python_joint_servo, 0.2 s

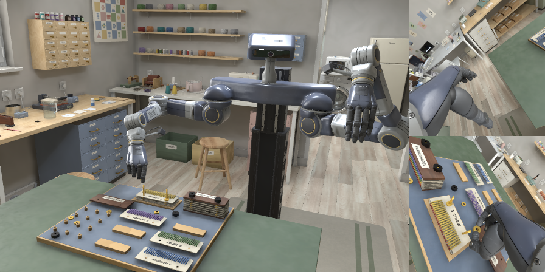R joints 92 89 -91 98 108 -57 -34, 435 -379 923, 0 0 -100, 83 56 0, 5, tips 18 33 106, 18 60 107, 7 45 63, -10 43 56, -22 42 51. L joints 60 100 -32 90 80 -116 26, 443 322 1212, 0 0 -100, -100 0 0, 96, tips 15 12 123, 21 -106 124, 4 -106 125, -13 -107 122, -28 -104 102. Torso joints 515. Base. Camera 1509 271 1482, -90 -34 -29, -36 93 3
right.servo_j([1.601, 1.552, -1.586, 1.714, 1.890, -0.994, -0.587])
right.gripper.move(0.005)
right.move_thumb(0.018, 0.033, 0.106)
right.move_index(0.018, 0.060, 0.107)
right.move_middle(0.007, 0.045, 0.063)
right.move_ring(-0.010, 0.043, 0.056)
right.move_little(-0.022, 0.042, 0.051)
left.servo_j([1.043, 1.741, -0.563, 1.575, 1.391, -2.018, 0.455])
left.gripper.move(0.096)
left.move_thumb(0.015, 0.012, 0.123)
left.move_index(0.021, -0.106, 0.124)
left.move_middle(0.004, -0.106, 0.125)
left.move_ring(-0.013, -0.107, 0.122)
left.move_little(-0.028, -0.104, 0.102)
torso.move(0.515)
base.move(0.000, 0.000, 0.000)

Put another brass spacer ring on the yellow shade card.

right.servo_j([1.606, 1.520, -1.597, 1.701, 1.907, -1.010, -0.603])
right.gripper.move(0.000)
right.move_thumb(0.019, 0.043, 0.101)
right.move_index(0.020, 0.049, 0.102)
right.move_middle(0.007, 0.044, 0.064)
